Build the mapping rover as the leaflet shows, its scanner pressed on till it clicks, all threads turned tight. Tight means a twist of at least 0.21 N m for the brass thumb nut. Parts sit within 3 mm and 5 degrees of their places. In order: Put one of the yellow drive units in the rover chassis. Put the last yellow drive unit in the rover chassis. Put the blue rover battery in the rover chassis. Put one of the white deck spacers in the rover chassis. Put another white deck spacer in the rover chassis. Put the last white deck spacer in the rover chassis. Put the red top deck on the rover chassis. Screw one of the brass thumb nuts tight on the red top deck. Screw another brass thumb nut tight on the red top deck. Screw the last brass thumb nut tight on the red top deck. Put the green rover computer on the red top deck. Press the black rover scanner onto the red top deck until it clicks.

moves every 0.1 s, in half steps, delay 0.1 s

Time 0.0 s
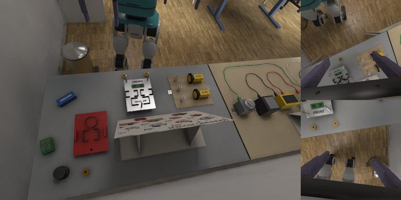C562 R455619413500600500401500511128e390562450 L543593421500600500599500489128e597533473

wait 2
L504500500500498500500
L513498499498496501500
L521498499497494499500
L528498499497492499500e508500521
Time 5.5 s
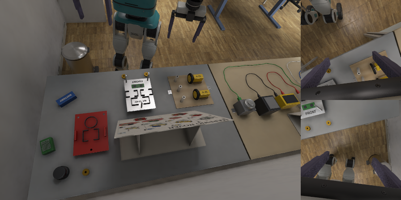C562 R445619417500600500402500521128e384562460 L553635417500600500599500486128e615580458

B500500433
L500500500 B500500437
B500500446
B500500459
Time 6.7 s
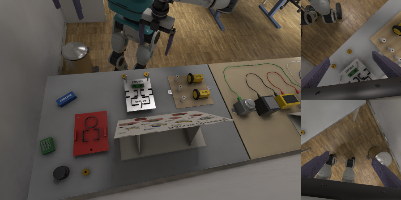C562 R411618422500600500412500548128e364562478 L516635391500600499591500458128e585580410

B561500500
B564500500
B565500499
B564500499
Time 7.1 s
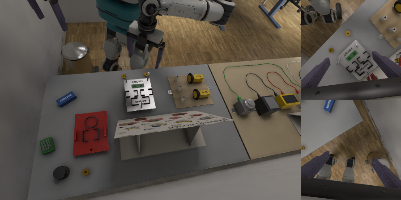C562 R398619398500600500412500548128e351562453 L502635367500600500591500458128e572580385

B560500500
B554500500
B546500500
B537500500
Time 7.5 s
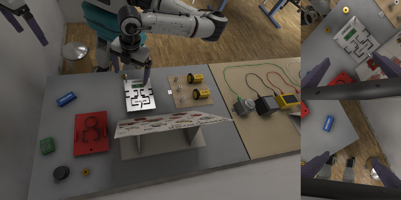C562 R387619377500600500412500548128e341562436 L491635346500600500591500458128e562580368

B526500500
B515500500
B505500501
B500500507
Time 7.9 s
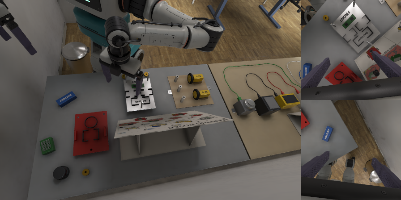C562 R381619366500600501412500548128e335562425 L485635335500600500591500458128e556580357

B499500518
L500500500 B500500529
R501500497 L502500499 B500500539
B500500548
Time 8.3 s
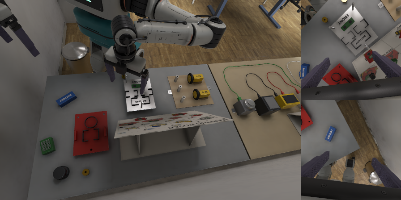C562 R387619362500600500409500542128e338562416 L493635338500600500593500464128e564580366

L501500502500498500500 B501500556
R502500499 B501500563
B500500568
L503500501 B500500573
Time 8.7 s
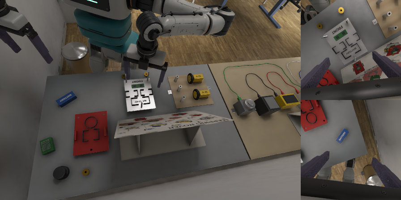C562 R403619351500600500403500525128e346562394 L512635347500600500598500482128e578580388

B500500577
B500500579
B500500578
R501500502 B500500577
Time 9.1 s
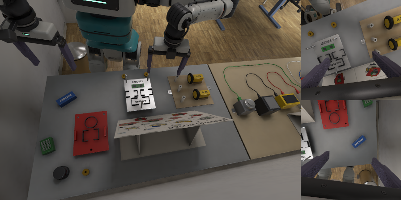C562 R425619343500600500400500505128e358562376 L532635361500600500600500503128e587580411

B500500575
B500500571
B500500565
B500500558
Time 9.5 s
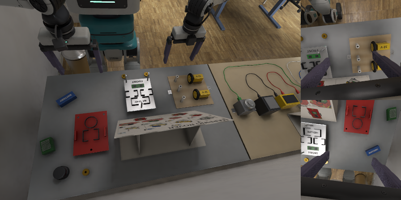C562 R453619340500600500402500479128e382562353 L552635384500600500596500528128e592580450

B500500551
L499500498 B500500542
R497500499 B500500532
B500500522
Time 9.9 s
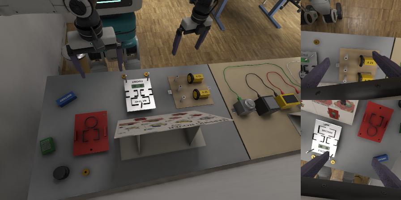C562 R469619341499600500406500465128e395562344 L561635399500600500591500542128e591580468

L499500498 B500500512
L499500498
R499500498
hold
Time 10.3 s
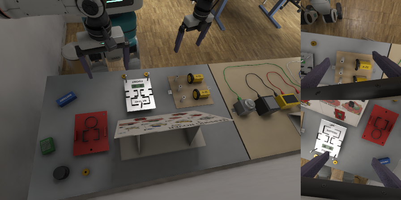C562 R472619341500600500407500462128e397562343 L562635402500600500590500544128e591580470

hold
L500500500
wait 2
R483514499500504500500 L508518495500490500495
R462528500500508500500 L519538488500476500480
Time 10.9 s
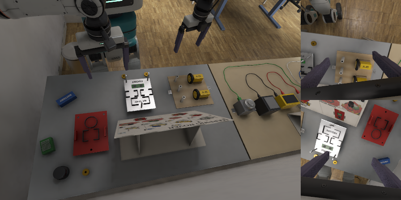C562 R471619341500600500407500463128e396563343 L562635402500600500589500545128e591580470

R436532500500510500500 L531546478500456500500
R415530499500514500500 L542546469500438500464
R403528500500518500500 L549544465500430500500
R400526499500518500500 L552540463499426498462
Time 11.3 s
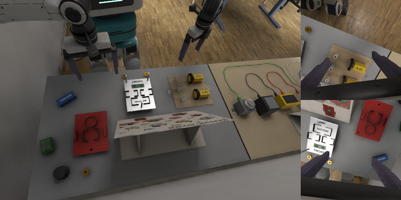C562 R456626341500600500404500472128e378568345 L570645396500600501566499575103e591582467

R400524499501518502500e406522535 L554540461499426498500
R400524499501518502500e409522543 L552540463497426499485e501498476
R400524499501520502500e410528549 L552542463497428499500
R400526499501520502500e416532555 L550544466499432498495
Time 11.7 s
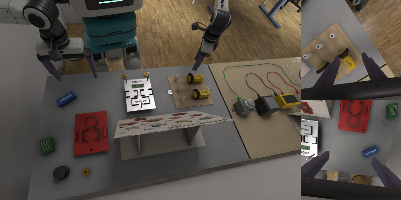C562 R434631340501600499401501486128e357574354 L581654388500600500516500599061e592582462

R403526500501518502500 L536546475500450500500
R409528498501516502500 L523540483499468498500
R429532500501512502500 L509524492499484498500
R451530500499508503500
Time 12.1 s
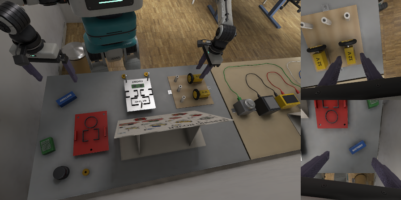C562 R413637340501600500400501499128e342581367 L588663384500600501482499598055e592584457

R476518499
R493506500500502500500
hold
L500500500
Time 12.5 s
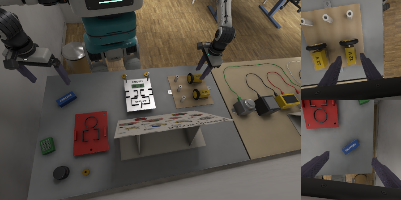C562 R409641340500600500400500502128e340583370 L588664383500600501481499598055e592584457

L500502500
L502516499
L502530499500502500500
L500536500
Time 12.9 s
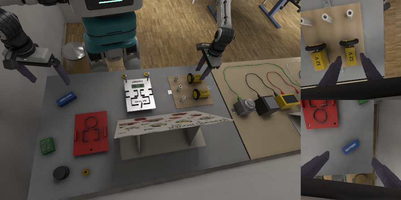C562 R409641340500600500400500502128e340583370 L589667383500600501482499598055e592585456

L500534500
L501528502
L500520500
L500512500
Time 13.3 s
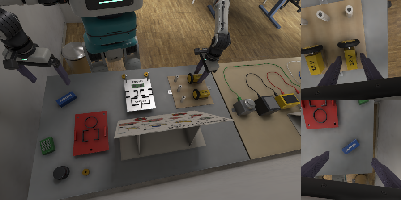C562 R409641340500600500400500502128e340583370 L589673383500600501482499598055e592587456

hold
hold
L500498500498500501460
L500498500498500501460
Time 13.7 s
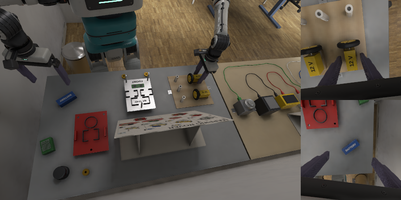C562 R409641340500600500400500502128e340583370 L589674383500600500482500598055e592587456

L500500500500500500460
hold
L500500500500500500460
L500500500500500500490
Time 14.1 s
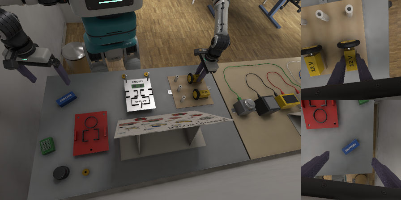C562 R409641340500600500400500502128e340583370 L589674383500600500482500598029e592587456

L500500500500500500490
L500500500500500500490
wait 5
L500476500
L496448498
L478430481e498474489
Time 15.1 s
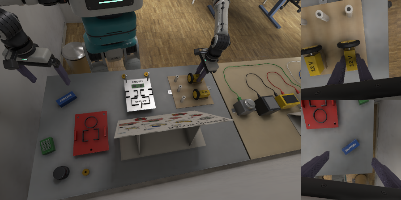C562 R409641340500600500400500502128e340583370 L589670383500600500482500598029e592586457

L457428466
L439440451
L424458444
L416470442
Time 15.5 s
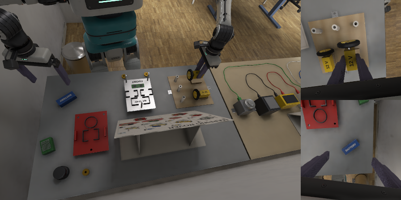C562 R409641340500600500400500502128e340583370 L580657376500600500482500598029e591581451

L411478445e478478427
L407486450e473478427
L405490451
L403496455
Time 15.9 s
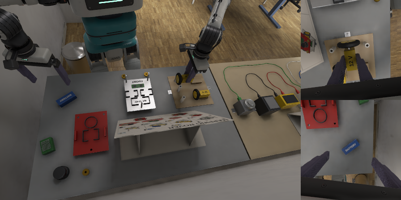C562 R409641340500600500400500502128e340583370 L559652363500600500482500598029e584576430

L402500460
L399500464e458490434
L400502468
L399506474
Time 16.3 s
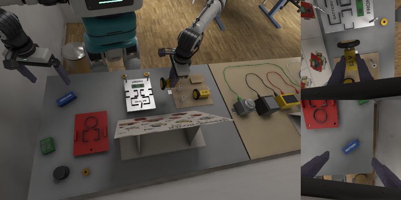C562 R409641340500600500400500502128e340583370 L537652354500600500482500598029e575575415

L396508478
L397512482
L396512485e439498444
L398516491
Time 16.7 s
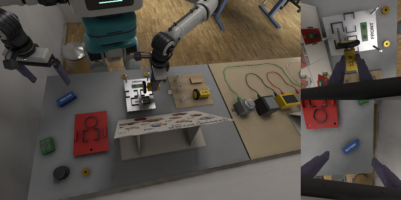C562 R409641340500600500400500502128e340583370 L514655349500600500482500598029e563575402

L402518495
L421522498
L443522500
L471514502
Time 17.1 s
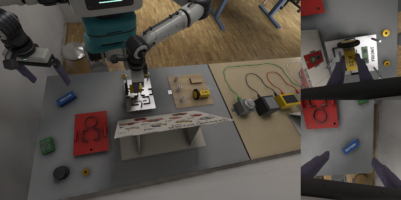C562 R409641340500600500400500502128e340583370 L495659348500600500482500598029e552578394

L491504501
hold
hold
L503518501500498500500
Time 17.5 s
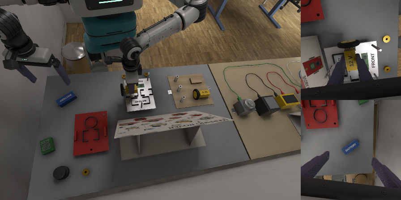C562 R409641340500600500400500502128e340583370 L493660348500600500482500598029e551578393

L503534501
L501528502
L500514500
L500508500
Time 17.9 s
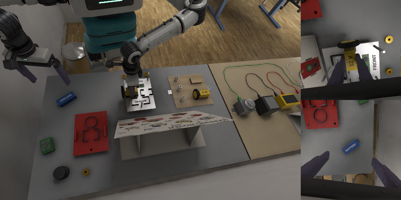C562 R409641340500600500400500502128e340583370 L493666349500600500481500598029e551581393

L500508500e496500498
L500512500e496500498
L500514500e496502498
L500510500e500502500
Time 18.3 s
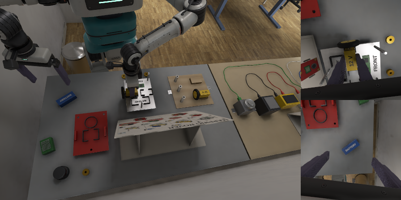C562 R409641340500600500400500502128e340583370 L493668349500600500481500598029e551582393

Le500500500
hold
R500500500
L500502500500500500512
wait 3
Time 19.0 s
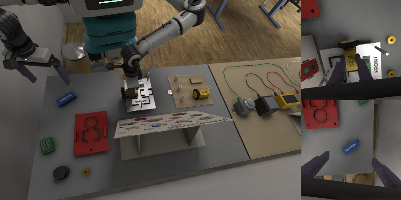C562 R409641340500600500400500502128e340583370 L493669349500600500481500598029e551582393

hold
hold
L500494500
L500472500
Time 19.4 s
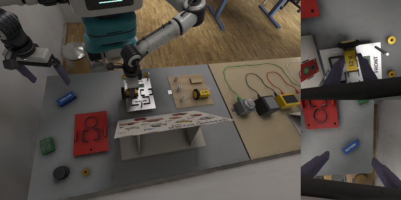C562 R409641340500600500400500502128e340583370 L493669349500600500481500598041e551582393

L504446502
L520426509
L539418518500500500503
L565432528
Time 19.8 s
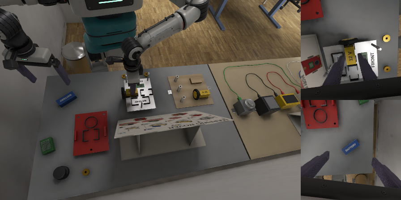C562 R409641340500600500400500502128e340583370 L496656350500600499481501598041e556574397

L587454533
L600472534e568484563
L604484534e567492569
L605494528e559500567
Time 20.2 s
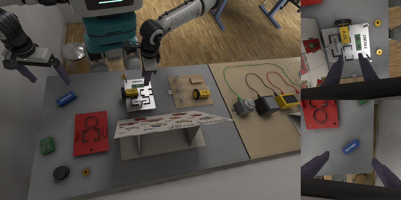C562 R409641340500600500400500502128e340583370 L515647357499600499481501598044e571571411

L606498523502500499504
L608502517
L610508513
L610512509
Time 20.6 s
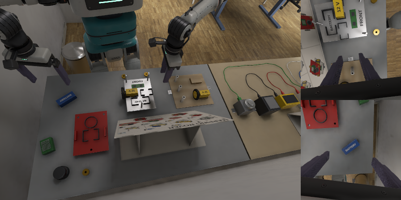C562 R409641340500600500400500502128e340583370 L538647362499600499481500598048e582574426

L608514503502500499503
L608516496e517510534
L607520494e512508526
L606524488499500498500
